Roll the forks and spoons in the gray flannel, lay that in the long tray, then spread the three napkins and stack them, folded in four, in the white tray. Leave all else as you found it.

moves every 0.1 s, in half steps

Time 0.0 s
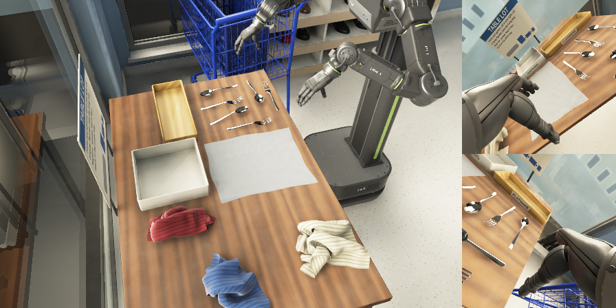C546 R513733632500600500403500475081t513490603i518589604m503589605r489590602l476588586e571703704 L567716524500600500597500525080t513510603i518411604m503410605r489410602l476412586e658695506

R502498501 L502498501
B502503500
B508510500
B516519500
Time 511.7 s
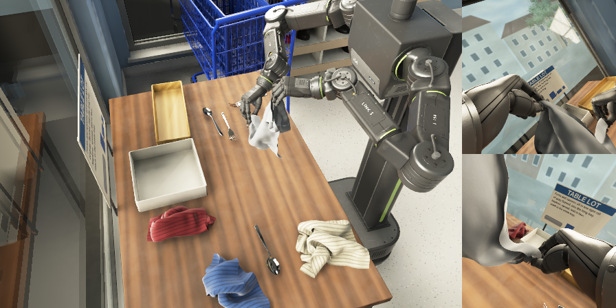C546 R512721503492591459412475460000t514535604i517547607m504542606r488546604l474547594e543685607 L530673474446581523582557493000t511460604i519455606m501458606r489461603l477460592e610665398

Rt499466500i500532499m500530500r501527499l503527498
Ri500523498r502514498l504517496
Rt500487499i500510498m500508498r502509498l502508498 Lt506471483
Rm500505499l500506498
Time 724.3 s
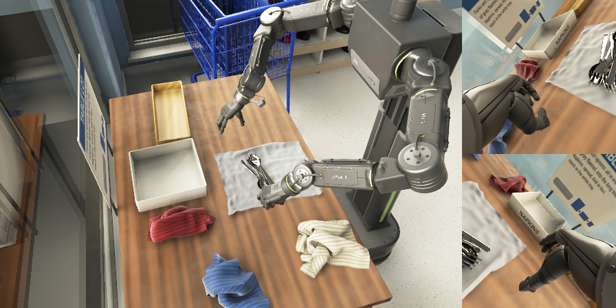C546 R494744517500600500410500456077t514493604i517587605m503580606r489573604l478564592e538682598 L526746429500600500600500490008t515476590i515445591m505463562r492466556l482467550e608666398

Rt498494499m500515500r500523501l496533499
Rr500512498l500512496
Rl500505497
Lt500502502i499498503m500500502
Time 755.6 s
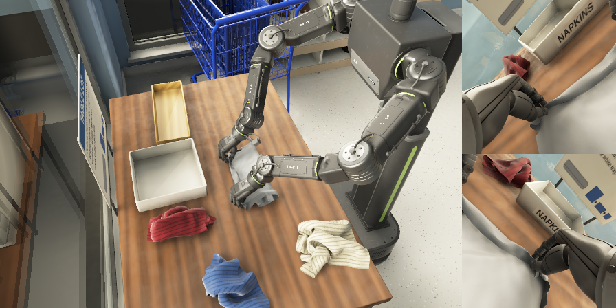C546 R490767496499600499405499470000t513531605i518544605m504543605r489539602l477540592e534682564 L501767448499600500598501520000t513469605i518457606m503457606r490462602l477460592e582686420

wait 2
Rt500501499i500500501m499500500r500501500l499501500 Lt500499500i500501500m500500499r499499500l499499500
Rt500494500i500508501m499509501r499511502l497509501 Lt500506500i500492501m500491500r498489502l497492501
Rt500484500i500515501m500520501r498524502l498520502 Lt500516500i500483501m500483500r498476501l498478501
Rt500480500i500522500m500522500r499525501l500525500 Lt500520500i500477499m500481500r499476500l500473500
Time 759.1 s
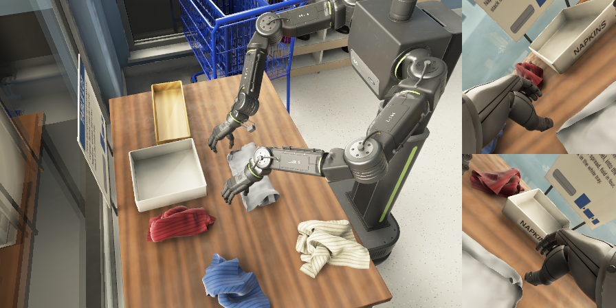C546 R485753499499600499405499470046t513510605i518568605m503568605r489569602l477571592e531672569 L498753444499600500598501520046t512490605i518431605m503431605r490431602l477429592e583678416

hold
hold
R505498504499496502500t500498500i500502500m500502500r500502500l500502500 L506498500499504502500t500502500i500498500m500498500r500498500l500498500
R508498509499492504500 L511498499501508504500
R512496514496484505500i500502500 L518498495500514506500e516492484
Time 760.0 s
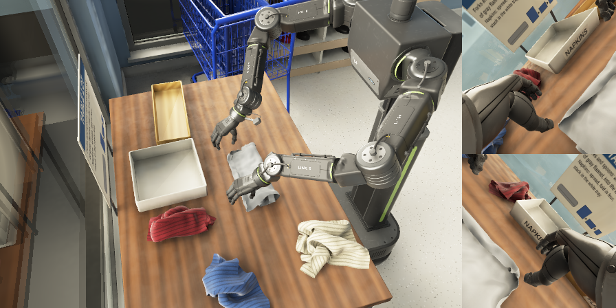C546 R488752504493600494413491452049t513508605i518570605m503570605r489571602l477573592e531672578 L503752442491600501600509500049t512492605i518430605m503429605r490429602l477427592e589677410

R527494534490460511500 L539494485503540516500
R527496534490460511500 L539496485503540516500
R528494537490460511500 L539496485503540516500
R526496536490460511500 L539496485503538516500
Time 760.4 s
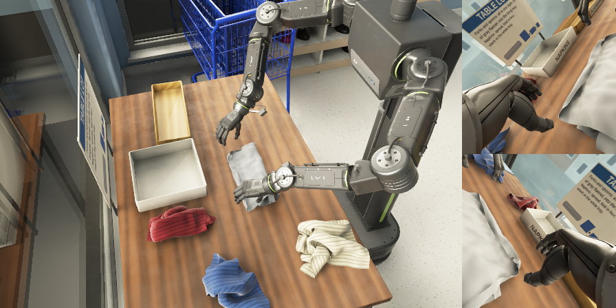C546 R493752509488598487427482434049t513508605i518570605m503570605r489571602l477573592e533672590 L509751439483598506596518478049t512492605i518430605m503429605r490429602l477427592e597675405

R526496536490460511500 L540496486502538513500
R525498533488460511500 L540498486504538514500
R525502533486462510500 L540502488506540515500
R525506532485462508500 L539506490508540513500
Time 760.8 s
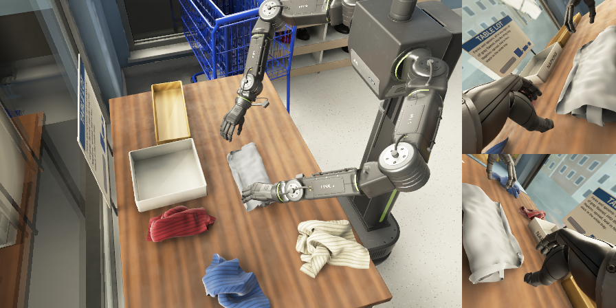C546 R497751514486596477445473421049t513508605i518570605m503570605r489571602l477573592e537674600 L515751437476596513587527458049t512492605i518430605m503429605r490429602l477427592e600670402

R528510530485462506500 L539510492508538513500
R528512530484462505500 L539512492511538512500
R528514530484462505500 L540514494511538512500e497510503
R526516530484462505500 L540514494511540510500e499522504
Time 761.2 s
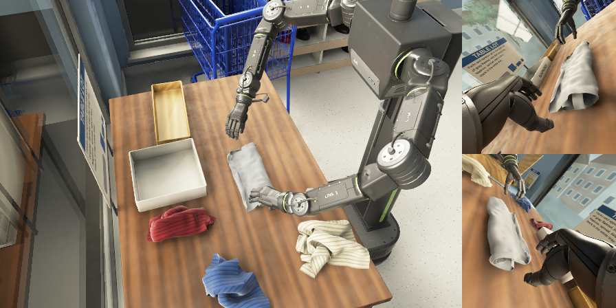C546 R501753518489593466464464414049t513508605i518570605m503570605r489571602l477573592e542679607 L521753436473593524573536442049t512492605i518430605m503429605r490429602l477427592e599667402

R527516528484460505500 L542516495511540510500e505532504
R527516528484460505500e523538514 L540518494511540510500e502538507
R527516528484462505500e520536509 L540518494511538512500e499540508
R525514527484466503500 L535516495511534512500
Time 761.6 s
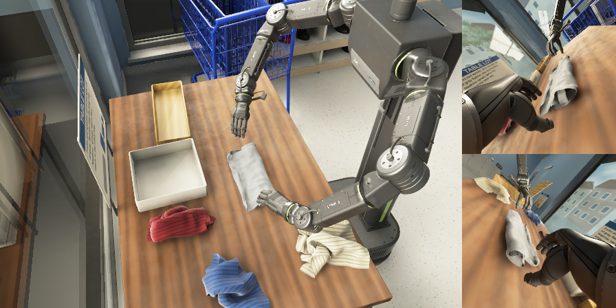C546 R506756522495590456486456412049t513508605i518570605m503570605r489571602l477573592e546685611 L528756435474590536555544429049t512492605i518430605m503429605r490429602l477427592e600673402

R522512524486470504500 L533512494510530509500
R517510518489476503500 L525508495508524507500
R511506512493484502500 L517506499505518504500
R508504507 L510504501
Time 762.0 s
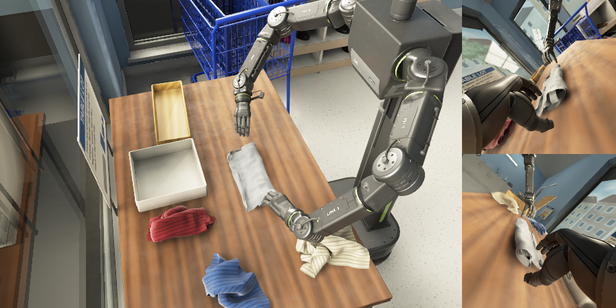C546 R508758525500587450498450413049t513508605i518570605m503570605r489571602l477573592e547688611 L531758435475587543544550425049t512492605i518430605m503429605r490429602l477427592e599677404

hold
R504500501500498500500
R502498501 L502498501
hold
hold
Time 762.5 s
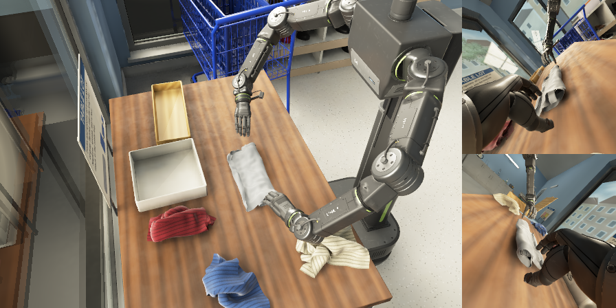C546 R508758525500587450499450413049t513508605i518570605m503570605r489571602l477573592e547688610 L532758435476587543543550425049t512492605i518430605m503429605r490429602l477427592e599677404

hold
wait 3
R501500496496500501500t500495500i500505500m500506500r500505500l500504499 L500500506503500503500t500505500i500495500m500495500r500495500l500498500
R499502491491498501500 L498500512509502505500
R497504484483498501500 L497504522516504509500l500498499
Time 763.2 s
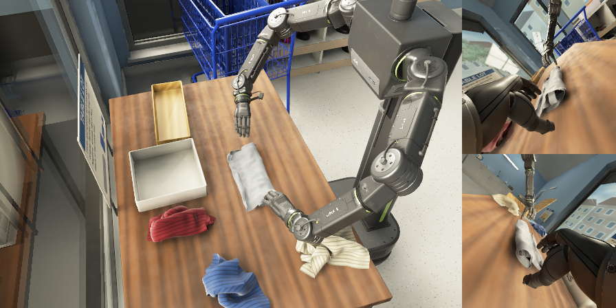C546 R508758524500585448500448415058t513504605i518575605m503575605r489575603l477576591e547689610 L531758436475585546542552426057t512496605i518425605m503425605r490425602l477425592e599678405

R497504478475496500500 L494506532522504511500l500497499
R494506473471496499500l500501500 L492508537525504514500
R495506469469494498500 L491508539527506515500
R495508469473494499500 L490508537523506514500
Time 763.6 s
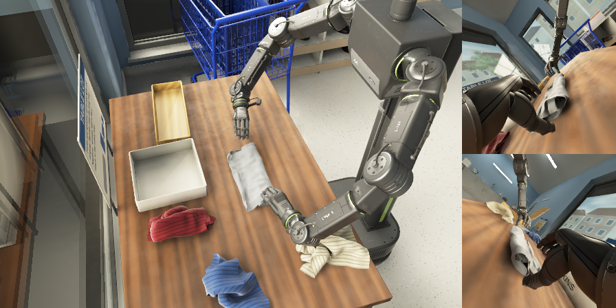C546 R507759519503576435502435424060t513503605i518575605m503576605r489575602l476578591e548696604 L530759442470576558535565433059t512497605i518425605m503425605r490424602l477422591e597685409

R499510470479496499500 L491510535518504510500
R501510473 L493510529511502506500
R502510475 L492510525
R503506478497500501500 L493508521
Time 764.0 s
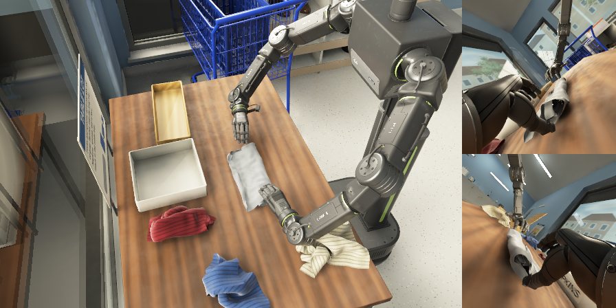C546 R507760514504571429503429429060t513503605i518575605m503576605r489575602l476577591e548701597 L528761447469571563532571437059t512497605i518425605m503425605r490424602l477422591e594691413

R504506480 L493506523
R504502480 L493502523
R504500480 L493500523
R504498480 L493498523
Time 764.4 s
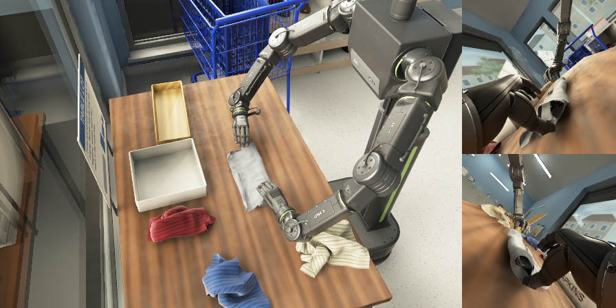C546 R507761510504570429503429430060t513503605i518575605m503576605r489575602l476577591e548702594 L526762450469571563532571437059t512497605i518425605m503425605r490424602l477422591e593692415

R504498482 L493498521
R505498485 L494498517
L496498511
R504498495 L498498508
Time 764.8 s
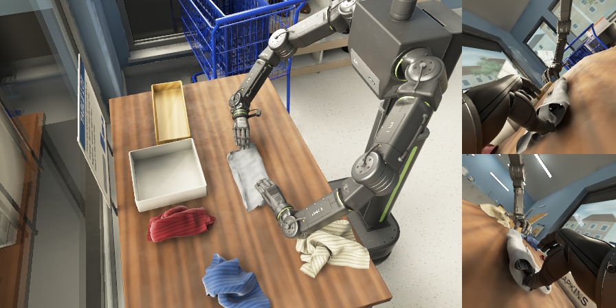C546 R507761508504570429503429430060t513503605i518575605m503576605r489575602l476577591e548703593 L525762453469571563532571437059t512497605i518425605m503425605r490424602l477422591e592692415

hold
L501498503
hold
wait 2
Rt500502500i500498500m500497500r500498500l500497501 Lt500499500i500503500m500503500r500502500l500503501
